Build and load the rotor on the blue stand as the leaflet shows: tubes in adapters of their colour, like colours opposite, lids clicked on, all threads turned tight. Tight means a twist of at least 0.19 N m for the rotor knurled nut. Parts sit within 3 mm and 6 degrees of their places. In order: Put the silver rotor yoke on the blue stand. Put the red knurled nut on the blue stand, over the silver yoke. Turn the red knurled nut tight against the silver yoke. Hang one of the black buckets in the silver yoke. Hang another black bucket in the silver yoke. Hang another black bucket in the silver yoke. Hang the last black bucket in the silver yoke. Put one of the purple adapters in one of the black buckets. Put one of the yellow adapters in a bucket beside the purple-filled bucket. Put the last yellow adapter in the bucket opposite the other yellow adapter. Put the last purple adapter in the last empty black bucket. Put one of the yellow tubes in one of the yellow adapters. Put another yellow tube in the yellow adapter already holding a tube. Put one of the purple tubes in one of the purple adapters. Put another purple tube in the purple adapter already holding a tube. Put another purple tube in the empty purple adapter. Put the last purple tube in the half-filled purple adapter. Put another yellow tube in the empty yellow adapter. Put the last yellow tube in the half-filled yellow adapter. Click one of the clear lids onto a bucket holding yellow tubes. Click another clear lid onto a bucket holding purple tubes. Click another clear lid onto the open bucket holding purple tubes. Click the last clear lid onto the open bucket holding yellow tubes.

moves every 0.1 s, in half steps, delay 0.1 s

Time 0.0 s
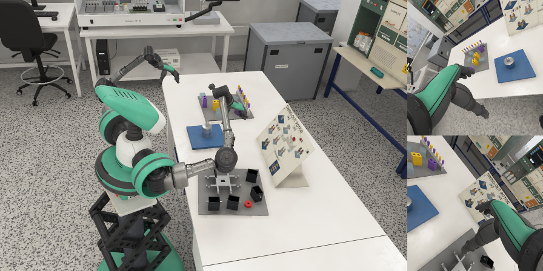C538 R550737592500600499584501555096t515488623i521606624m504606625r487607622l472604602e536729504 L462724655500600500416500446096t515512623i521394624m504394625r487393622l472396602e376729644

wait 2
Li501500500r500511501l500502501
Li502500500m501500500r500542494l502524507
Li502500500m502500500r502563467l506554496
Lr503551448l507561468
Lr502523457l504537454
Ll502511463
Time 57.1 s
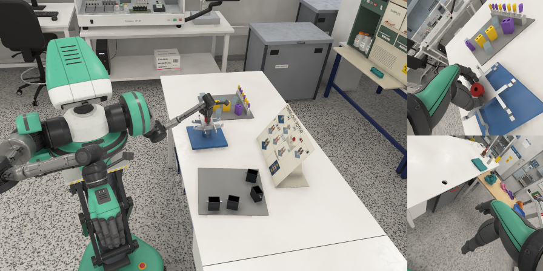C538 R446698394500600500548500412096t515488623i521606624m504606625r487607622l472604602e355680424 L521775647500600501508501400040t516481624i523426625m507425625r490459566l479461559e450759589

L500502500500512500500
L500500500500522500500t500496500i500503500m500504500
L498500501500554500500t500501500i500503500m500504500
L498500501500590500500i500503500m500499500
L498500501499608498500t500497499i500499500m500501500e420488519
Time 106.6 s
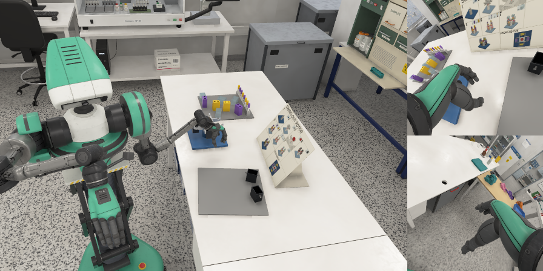C538 R446698394500600500548500412096t515488623i521606624m504606625r487607622l472604602e355680424 L538775589514598486431500428042t515482624i524425625m506424625r490459566l479461559e442773561

L583508424495470491500
L585508427495470491500
L585508430495472491500
L586510432495472491500
L587510433495472491500
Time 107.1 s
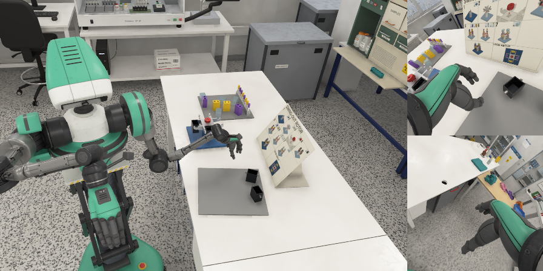C538 R446698394500600500548500412096t515488623i521606624m504606625r487607622l472604602e355680424 L560778570526596486452500412042t515482624i524425625m506424625r490459566l479461559e458772547

L586512434497472490500
L577516439497474490500
L555528457496482493500
L529538476499490496500e513492494
L509534492
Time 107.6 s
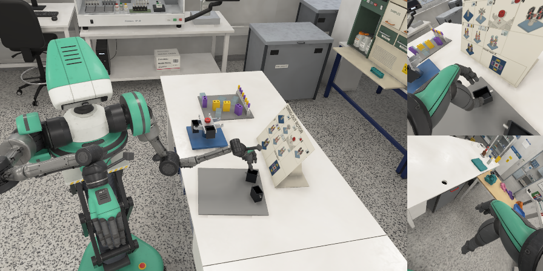C538 R446698394500600500548500412096t515488623i521606624m504606625r487607622l472604602e355680424 L579783557535593490471500404042t515482624i524425625m506424625r490459566l479461559e473766536

L500518500
hold
hold
hold
L500516500t500503500i500497500m500497500
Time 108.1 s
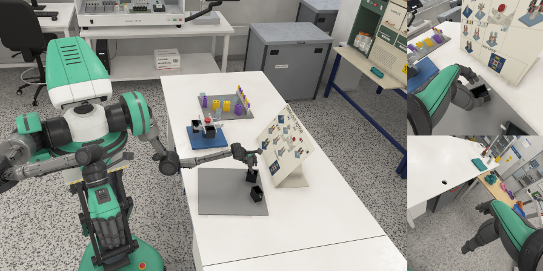C538 R446698394500600500548500412096t515488623i521606624m504606625r487607622l472604602e355680424 L579786556535593490472501404042t515482624i524425625m506424625r490459566l479461559e473766536

L500532500499498498500t500504500i500496500m500496500
L500540500
L500534500
L498520501
hold
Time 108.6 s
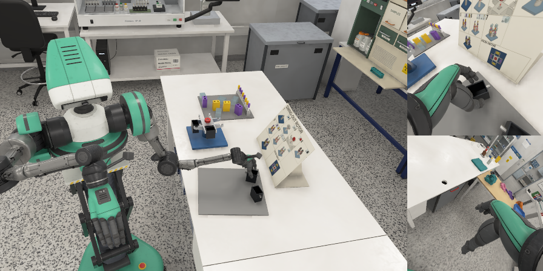C538 R446698394500600500548500412096t515488623i521606624m504606625r487607622l472604602e355680424 L580794556536593490473500404050t515486624i524421625m506421625r490459566l479461559e471767536

hold
hold
Lt500494500i500505500m500505500
hold
Li500505500m500505500
Lt500496500i500505500m500505500
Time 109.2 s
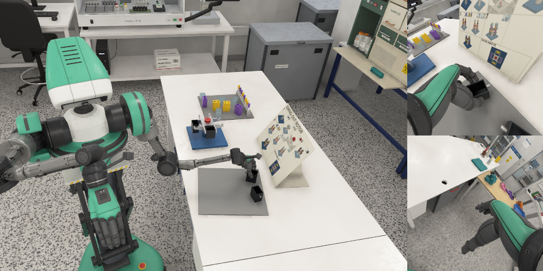C538 R446698394500600500548500412096t515488623i521606624m504606625r487607622l472604602e355680424 L579794556536593490473500404041t515481624i524425625m506425625r490459566l479461559e471767536

Lt500496500i500505500m500505500
Li500505500m500505500
Li499501500m500501500
Lt501490498i499504499m500504498r500500498l500499499
Lt502483496i499507498m500507497r500500497l501500497
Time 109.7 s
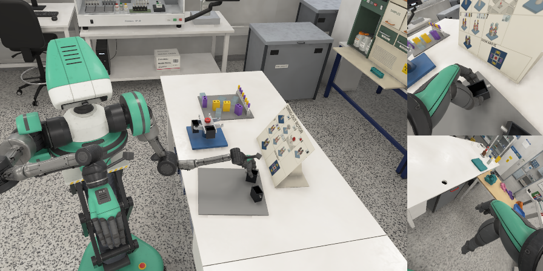C538 R446698394500600500548500412096t515488623i521606624m504606625r487607622l472604602e355680424 L579794556536593490473500404035t515479625i524429626m506428626r490459566l479461559e471767536

Lt502482496i499509498m499508497l501499497
L500486500t501482496i499510498m499510498r500500497
L498466501r500500497l501499498
L495438509m500509497l500500498
L485416526500496500500r500500497l500500498
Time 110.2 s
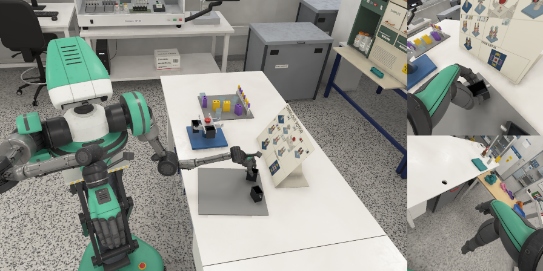C538 R446698394500600500548500412096t515488623i521606624m504606625r487607622l472604602e355680424 L579788557536593490473500404033t515478624i524430625m506430626r490459561l479460555e472766536

L474410547500494500500
L462422567500492500500t502481495r500499497l500499498
L454440582498490501500e496506527
L447456590498488501500e491508530
L445468594500486500500r500499498l500499499e487508531
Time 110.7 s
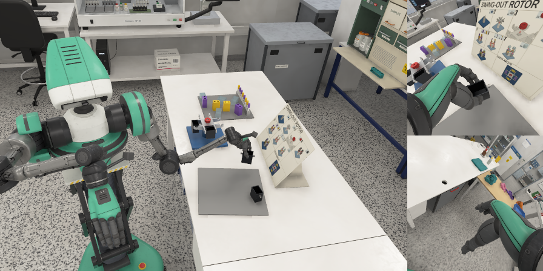C538 R446698394500600500548500412096t515488623i521606624m504606625r487607622l472604602e355680424 L569770574537593492480500402032t515477624i524430625m506430625r490459558l479459552e472767541

L445476597501486502500
L445480597501488502500
L444480595500488500500
L444480595500488500500
L444480595501486502500e492502535
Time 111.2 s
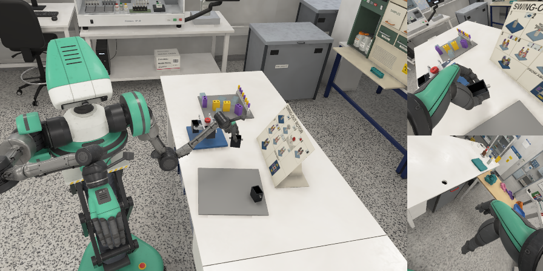C538 R446698394500600500548500412096t515488623i521606624m504606625r487607622l472604602e355680424 L556765596537593496490500400032t515477624i524430625m506430625r490458556l478459551e469768546

L445482597501486502500e495500538
L444480598501486502500e496500537
L444480595500488500500e501498536
L444480595500488500500e502494537
L444482595501488502500e503492539
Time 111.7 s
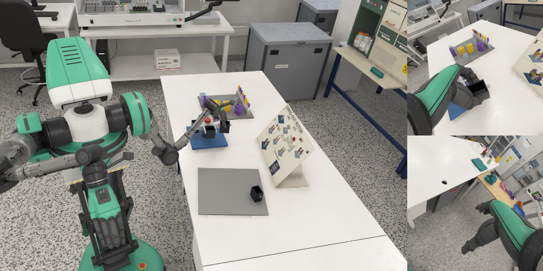C538 R446698394500600500548500412096t515488623i521606624m504606625r487607622l472604602e355680424 L542761621537593500501500400032t515477624i524430625m506430625r490458556l478459551e469768555

L444480595501486502500e505488540
L444480595501486502500e504488543
L445478597502488499500e506484545
L444482595502488499500e504484546
L445484594500486500500e504482546
